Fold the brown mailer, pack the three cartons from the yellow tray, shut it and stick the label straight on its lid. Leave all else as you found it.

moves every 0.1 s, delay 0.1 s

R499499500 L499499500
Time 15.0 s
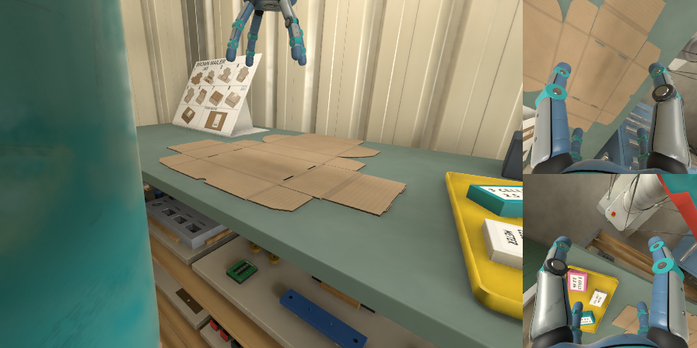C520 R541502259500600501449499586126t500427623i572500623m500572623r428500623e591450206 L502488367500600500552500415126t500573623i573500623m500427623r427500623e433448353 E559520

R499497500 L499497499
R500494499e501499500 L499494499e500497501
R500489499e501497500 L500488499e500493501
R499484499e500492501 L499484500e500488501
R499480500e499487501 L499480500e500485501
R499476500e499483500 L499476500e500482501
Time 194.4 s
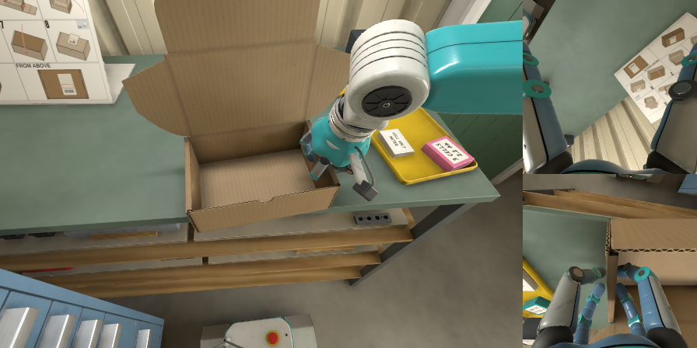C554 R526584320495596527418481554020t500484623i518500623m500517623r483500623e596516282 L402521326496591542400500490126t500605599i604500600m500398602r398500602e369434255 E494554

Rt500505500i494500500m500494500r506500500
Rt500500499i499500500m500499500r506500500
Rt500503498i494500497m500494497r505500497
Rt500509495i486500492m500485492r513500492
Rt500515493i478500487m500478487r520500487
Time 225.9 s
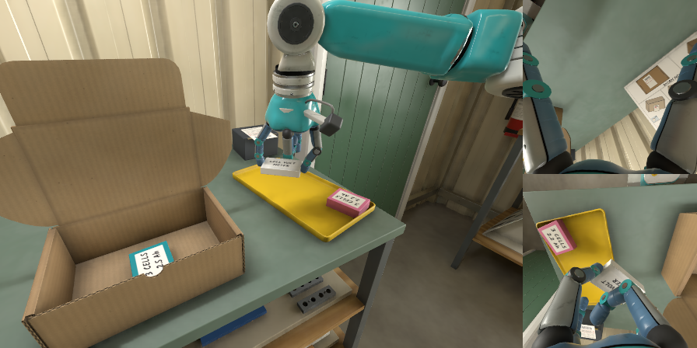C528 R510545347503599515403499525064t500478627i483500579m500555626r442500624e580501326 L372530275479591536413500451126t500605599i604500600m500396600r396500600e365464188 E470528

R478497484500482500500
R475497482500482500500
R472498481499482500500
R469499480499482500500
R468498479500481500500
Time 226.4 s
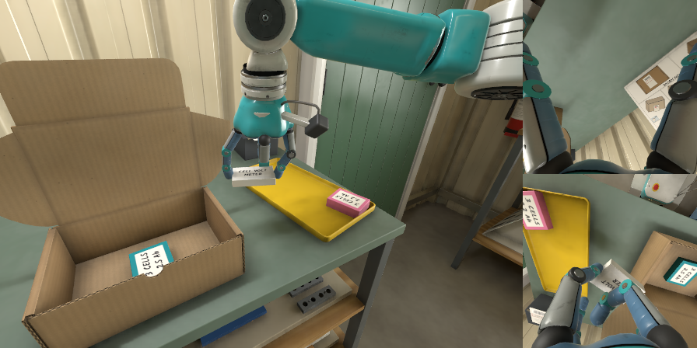C528 R496544338498599515400500491064t500478627i483500579m500555626r442500624e568502328 L372530275479591536413500451126t500605599i604500600m500396600r396500600e365464188 E470528

R468498479500482500500
R467499478499482500500
R465499478499482501500
R461500478500483501500
R457502478500485500500
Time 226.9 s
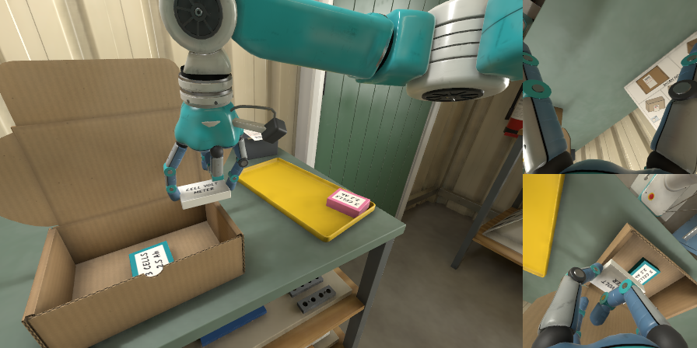C528 R474545325493599513410500456064t500478627i483500579m500555626r442500624e552502327 L372530275479591536413500451126t500605599i604500600m500396600r396500600e365464188 E470528

R454505480500490500500
R456507483500495500500
R473504490
R491500496
hold
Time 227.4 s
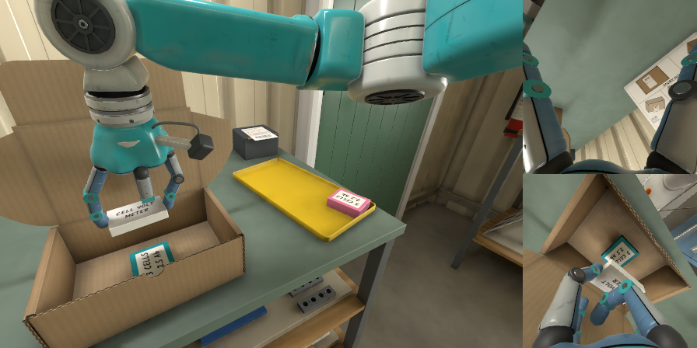C528 R460547320493599512413500450064t500478627i483500579m500555626r442500624e535502322 L372530275479591536413500451126t500605599i604500600m500396600r396500600e365464188 E470528

R501498499
R500501499
R499512499
R500524499
R500530498
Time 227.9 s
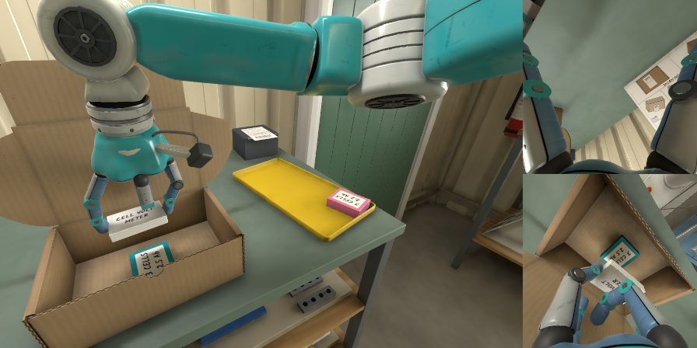C528 R459553320493599512413500450064t500478627i483500579m500555626r442500624e535505321 L372530275479591536413500451126t500605599i604500600m500396600r396500600e365464188 E470528

R499530498
R499525498
R500518499
R501512499
R501509499
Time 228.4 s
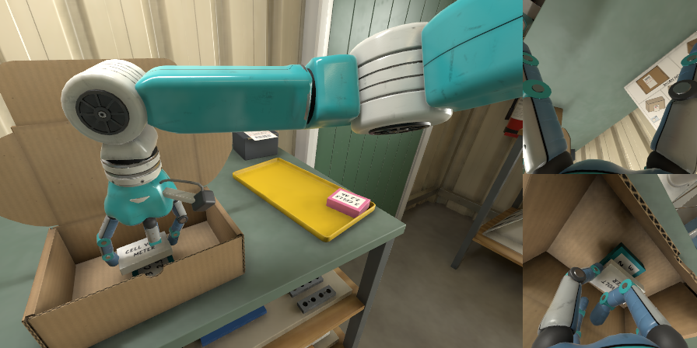C528 R459565319493599512413500450064t500478627i483500579m500555626r442500624e535510318 L372530275479591536413500451126t500605599i604500600m500396600r396500600e365464188 E470528

R501506499
R501504499
hold
hold
Rt500500499m500506500
Rt500489499m500507499
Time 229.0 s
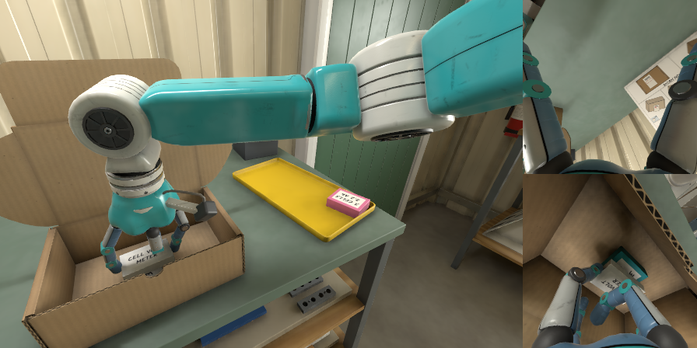C528 R459568319493599512413500450068t500477626i483500579m500558626r442500624e535511317 L372530275479591536413500451126t500605599i604500600m500396600r396500600e365464188 E470528

Rt500488500m500508499
R500499500t500486500m500506499
Rt500487499m500501499
Rt500488498m500501498
Rt500488498
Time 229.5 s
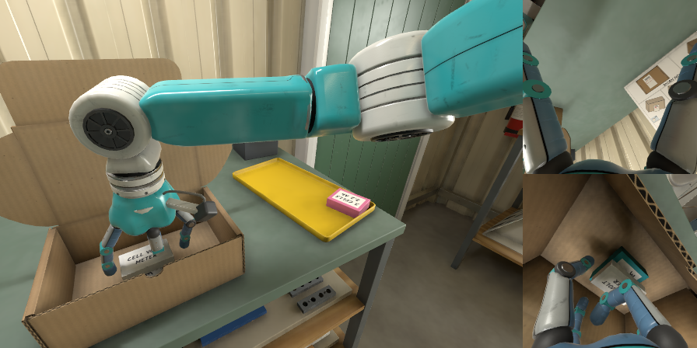C528 R459568320493599512413500450092t500458626i483500579m500563625r442500624e535511317 L372530275479591536413500451126t500605599i604500600m500396600r396500600e365464188 E470528

Rt500490498m500500499
Rm500498499
hold
Rt500500499
hold
R500495499
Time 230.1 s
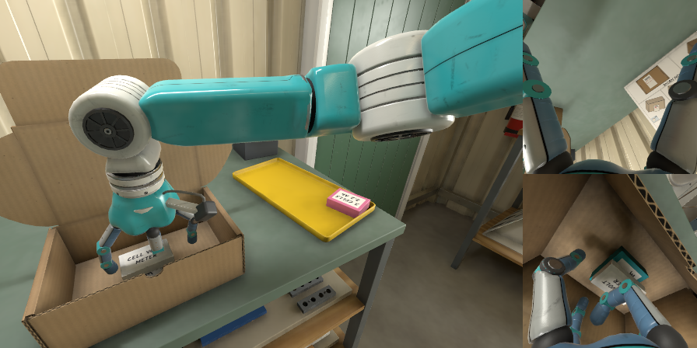C528 R459568320493599512413500450099t500449623i483500579m500561623r442500624e535511317 L372530275479591536413500451126t500605599i604500600m500396600r396500600e365464188 E470528

R500478499e500488507
R502459500
R510451503501500500500
R519456505
R532470510501499501500
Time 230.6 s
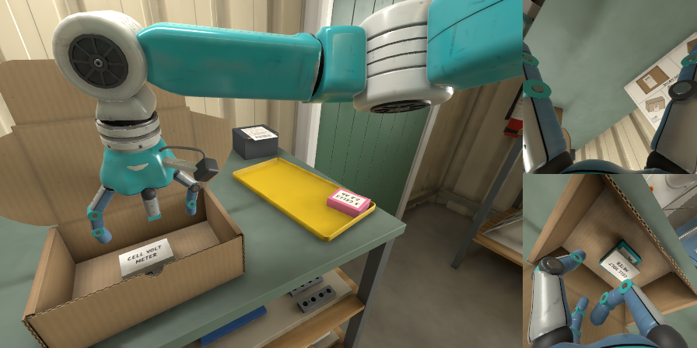C528 R463550321493599513413500450099t500449623i483500579m500561623r442500624e539503323 L372529275479591536413500451126t500605599i604500600m500396600r396500600e365464188 E470528

R542482514502499501500
R548493517501498501500
R547500518500497500500
R547504519500497499500
R546505520500497499500
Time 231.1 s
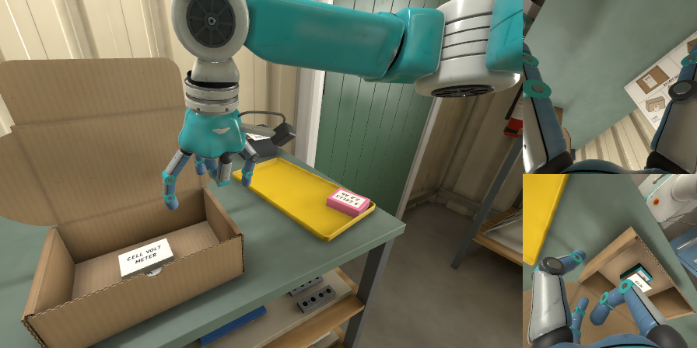C528 R489547331491599514416500446099t500449623i483500579m500561623r442500624e564501328 L372529275479591536413500451126t500605599i604500600m500396600r396500600e365464188 E470528

R546506520499497500500
R546506520499496500500
R547506521499496499500
R546506521499496499500
R546506520499497500500
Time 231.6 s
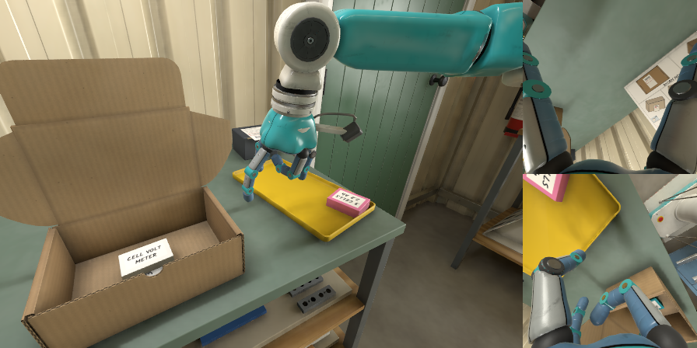C528 R514551342491599512420500440099t500449623i483500579m500561623r442500624e588497325 L372529275479591536413500451126t500605599i604500600m500396600r396500600e365464188 E470528

R547506520500497500500
R546506520500496499500
R546506521499496499500
R546506521499497500500
R544506519500497500500
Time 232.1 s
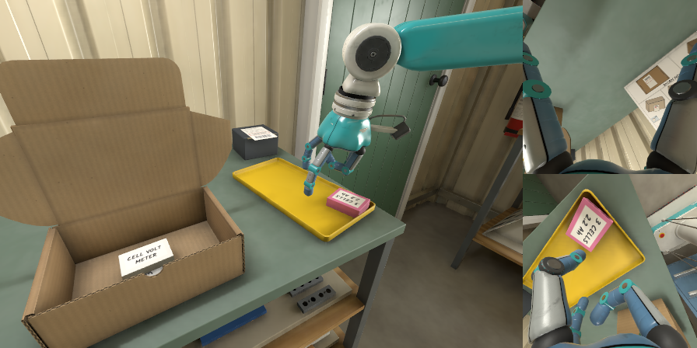C528 R536554352490599510424499436099t500449623i483500579m500561623r442500624e607490318 L372529275479591536413500451126t500605599i604500600m500396600r396500600e365464188 E470528

R527503511
R510500504
hold
hold
R503508502
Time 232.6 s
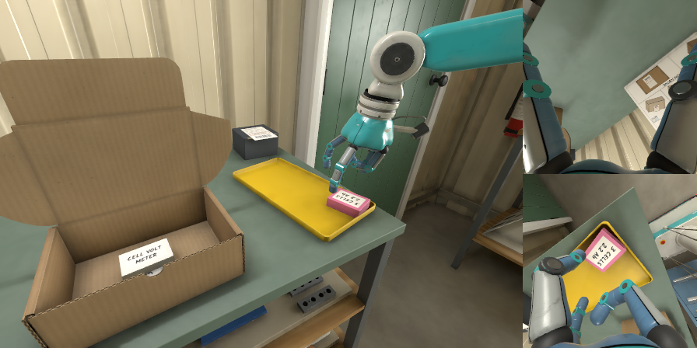C528 R543555355490599510425500434099t500449623i483500579m500561623r442500624e611488316 L372529275479591536413500451126t500605599i604500600m500396600r396500600e365464188 E470528

R505518505500499500500
R506523507
R505522506500499500500
R504523504
R502522502
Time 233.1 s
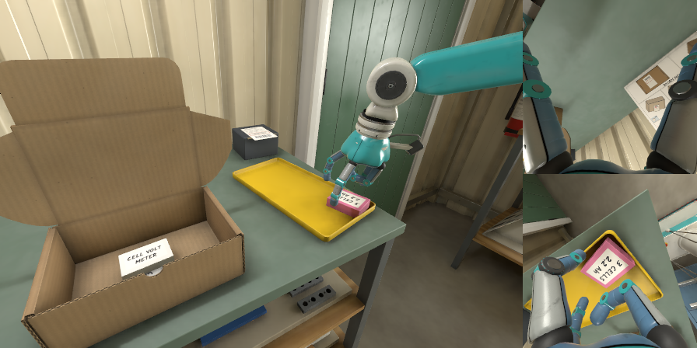C528 R546567359490599510426500433099t500449623i483500579m500561623r442500624e609494315 L372529275479591536413500451126t500605599i604500600m500396600r396500600e365464188 E470528

R501513500
R500504498
R498499496
R495498494
R493498493
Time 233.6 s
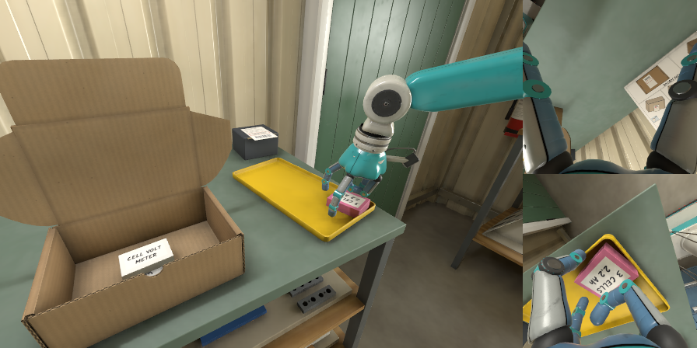C528 R545571358490599510426500433099t500449623i483500579m500561623r442500624e609496315 L372529275479591536413500451126t500605599i604500600m500396600r396500600e365464188 E470528

R493498493
R493499494
R494499495
R496500498t500500501
R499501501
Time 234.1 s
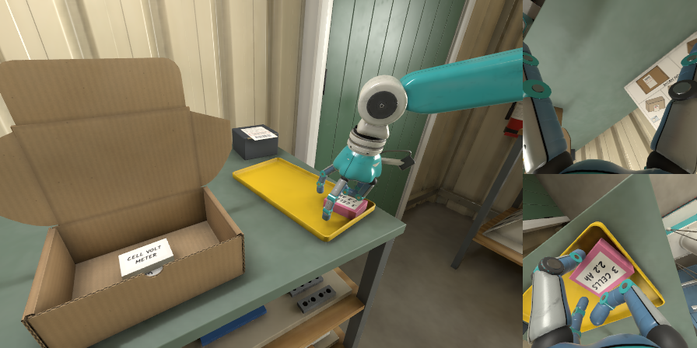C528 R541571355490599510426500433100t500448623i483500579m500561623r442500624e607497316 L372529275479591536413500451126t500605599i604500600m500396600r396500600e365464188 E470528

R500502502t500500501
R500502502
R500501501
Rt500500499
hold
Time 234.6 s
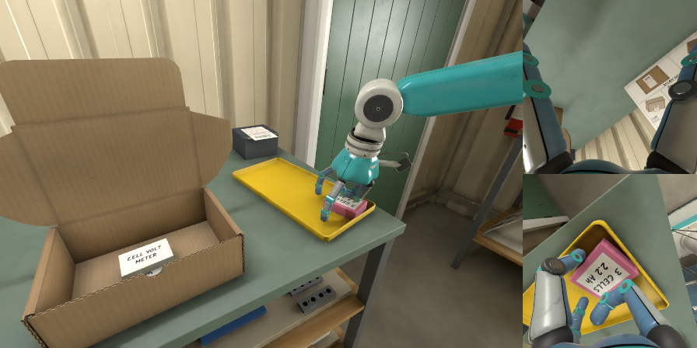C528 R541572356490599510426500433099t500449623i483500579m500561623r442500624e607498316 L372529275479591536413500451126t500605599i604500600m500396600r396500600e365464188 E470528

hold
Rt500519500m500487502
Rt500510504
Rt500503501m500491502
Rt500510499m500490501
Rt500513501m500490501
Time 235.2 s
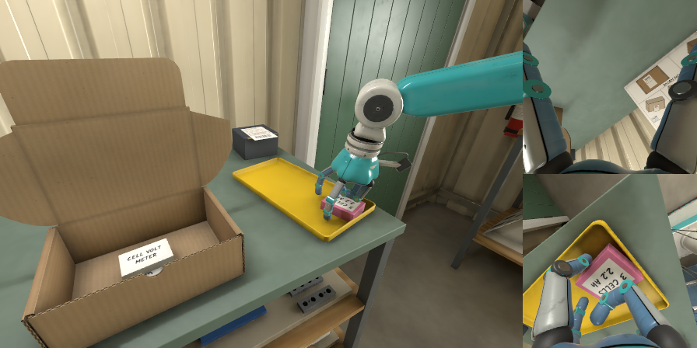C528 R541572356490599510426500433071t500463625i483500579m500547625r442500624e607498316 L372529275479591536413500451126t500605599i604500600m500396600r396500600e365464188 E470528

Rt500510502m500490501
Rt500509502m500491501
Rt500510501m500491500
Rt500510501m500490500
Rt500512499m500489499
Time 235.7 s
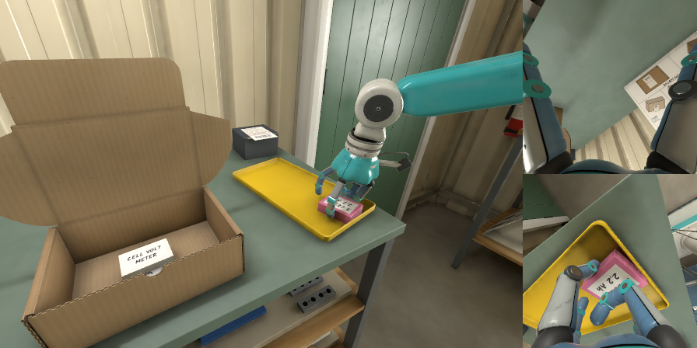C528 R541572356491599510426500433054t500472629i483500579m500540627r442500624e607498316 L372529275479591536413500451126t500605599i604500600m500396600r396500600e365464188 E470528

Rt500513498
hold
R500498499m500487499
R500492499
R500484499t500510498
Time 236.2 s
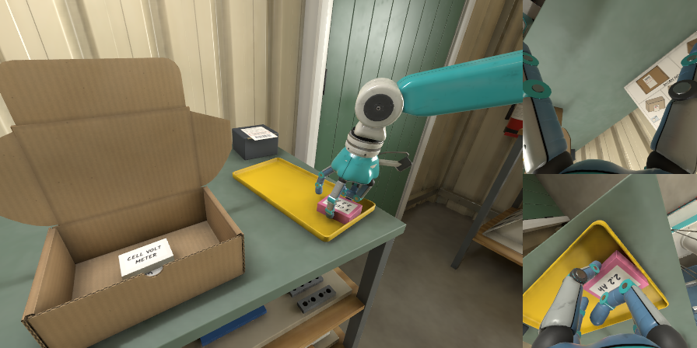C528 R541571356491599510426500433054t500475629i483500579m500542627r442500624e607498316 L372529275479591536413500451126t500605599i604500600m500396600r396500600e365464188 E470528

R501469500
R501460499
R501471499
R500488499
hold
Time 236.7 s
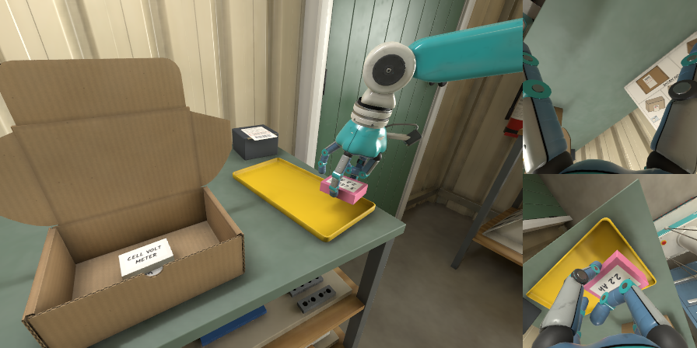C528 R541558356490599510426500433054t500475630i483500579m500542628r442500624e609491316 L372529275479591536413500451126t500605599i604500600m500396600r396500600e365464188 E470528

hold
R493481496500501500500
R485465492
R471469486500502500500
R460483480500504500500
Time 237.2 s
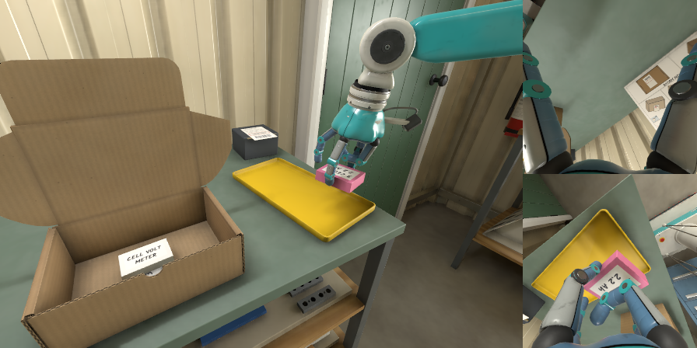C528 R535549353491599511424500435054t500475630i483500579m500542628r442500624e606489319 L372529275479591537413500451126t500605599i604500600m500396600r396500600e365464188 E470528

R455492477500504500500
R454494477500504500500e464511515
R454495477500504500500
R454495478500504500500
R453496477500504500500
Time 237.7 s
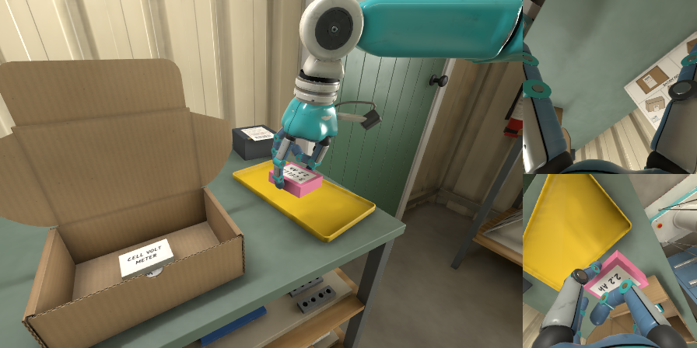C528 R510547341492599511420500441054t500475630i483500579m500542628r442500624e587496327 L372530275479591536413500451126t500605599i604500600m500396600r396500600e365464188 E470528

R453495477500504500500
R454495477500504500500
R455495477501504501500
R454496477501503501500
R454496478500503500500
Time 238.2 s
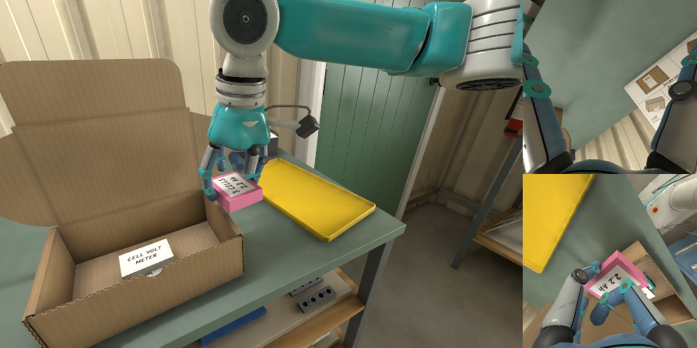C528 R485545329492599512415500447054t500475630i483500579m500542628r442500624e561500328 L372530275479591536413500451126t500605599i604500600m500396600r396500600e365464188 E470528

R453498479500503500500
R453500480
R453503481500501501500
R456505483
R473503490
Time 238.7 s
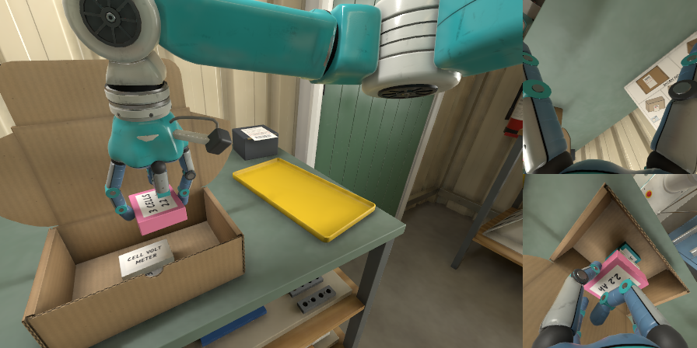C528 R460547319493599512414500450053t500475630i483500579m500542628r442500624e535501322 L372530275479591536413500451126t500605599i604500600m500396600r396500600e365464188 E470528

R491500496
hold
hold
R502516500
R502532500
